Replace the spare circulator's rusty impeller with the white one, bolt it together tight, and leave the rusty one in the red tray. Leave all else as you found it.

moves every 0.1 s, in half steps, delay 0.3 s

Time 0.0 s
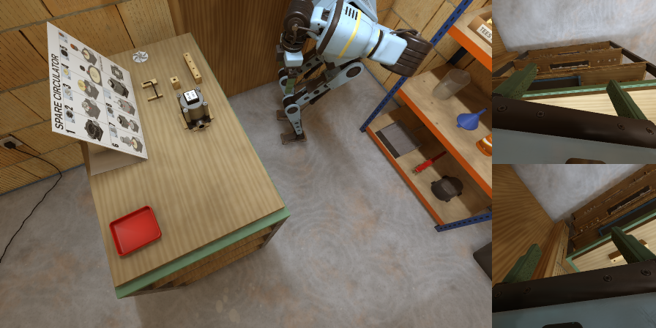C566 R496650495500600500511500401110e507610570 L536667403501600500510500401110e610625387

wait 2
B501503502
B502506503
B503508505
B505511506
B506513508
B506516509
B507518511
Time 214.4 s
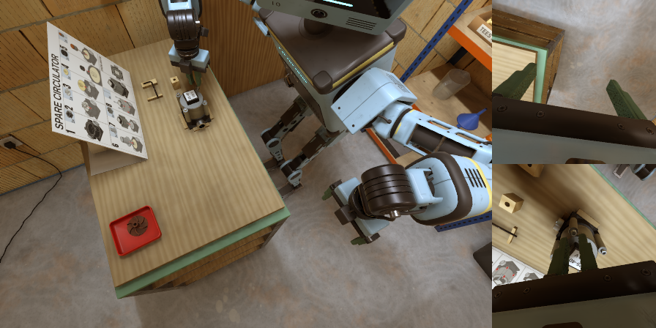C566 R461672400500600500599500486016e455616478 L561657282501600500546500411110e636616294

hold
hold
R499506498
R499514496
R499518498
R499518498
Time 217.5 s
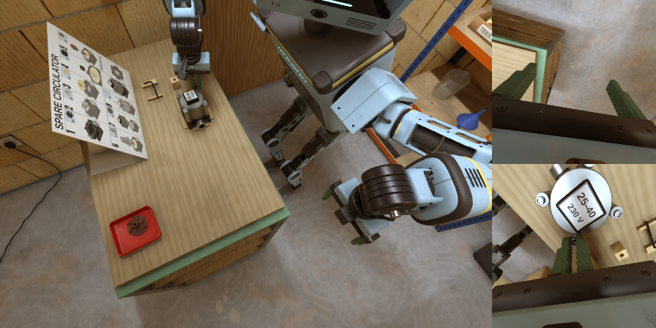C566 R461678400500600500401500512008e463600475 L561657282501600500546500411110e636616294

R502500501500604500500
R502500501500604500500e496506501
R502500501502606499500
R502500501501606498500e496506499
R501500498500606500500
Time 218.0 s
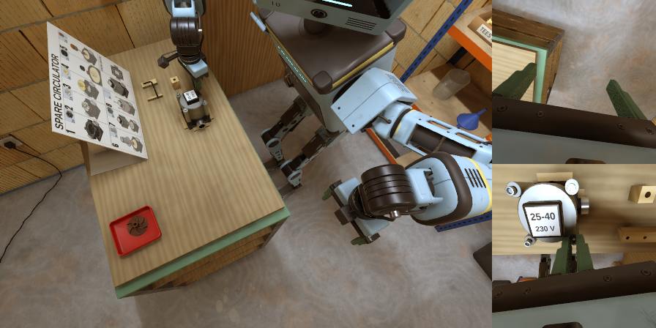C566 R461678400500600499455500589008e463600475 L561657282501600500546500411110e636616294

R501500498500604500500e496506499
R501500498500604500500
R500500500500564500510e493512504
R498500501500480500504e471550514
R498500501501414498500
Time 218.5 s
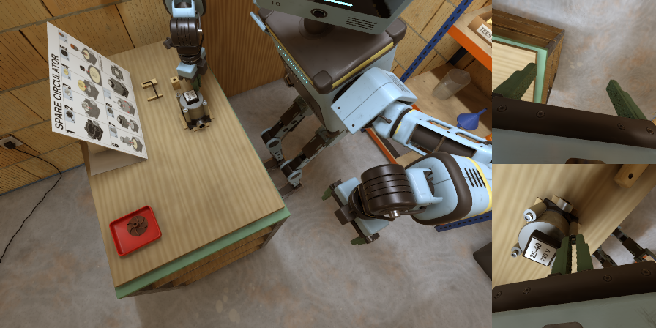C566 R461678400500600500549500587008e463600475 L561657282501600500546500411110e636616294

R498502499500390500500
R504500499500388500500
R508500502500388500500
R505500504500388500500
R501500504500386500500e492520506
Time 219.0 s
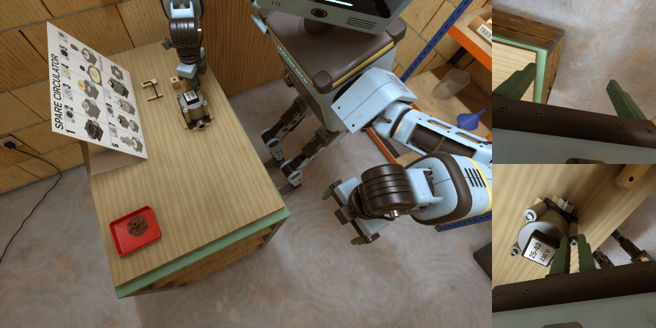C566 R461678400500600500508500600012e457610477 L561657282501600500546500411110e636616294

R499500504500386500500
R497500503501388498500
R495502503501388498500e493520504
R495502503498388499500
R496500499498388499500
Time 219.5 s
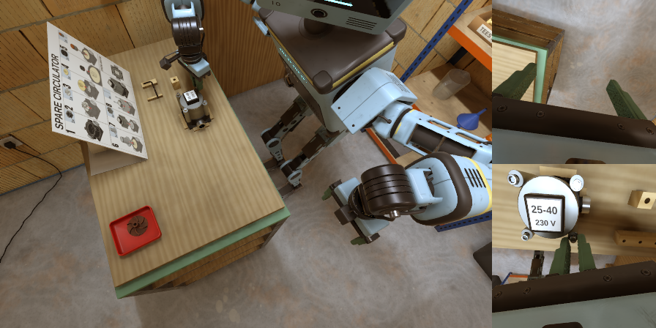C566 R461678401500600500417500556012e454617478 L561657282501600500546500411110e636616294

R496500499500388500500e494516498
R496500499500386500500
R497500497500386500500
R499502498500388500500e496514493
R502500494500388500500
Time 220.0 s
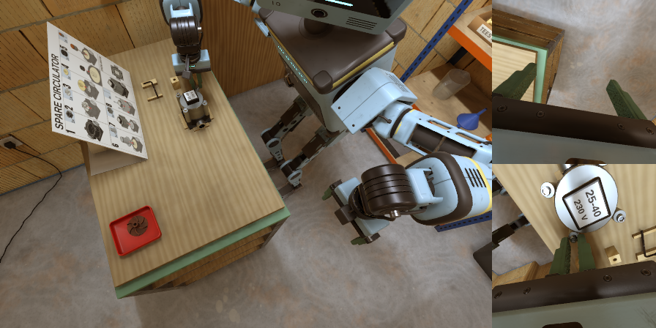C566 R460678401500600500410500457012e453622478 L561657282501600500546500411110e636616294

R507498496500388500500e498506493
R509498498500388500500e499502498
R508500502500388500500e499506498
R503502503501388498500e498510501
R501502504501386498500
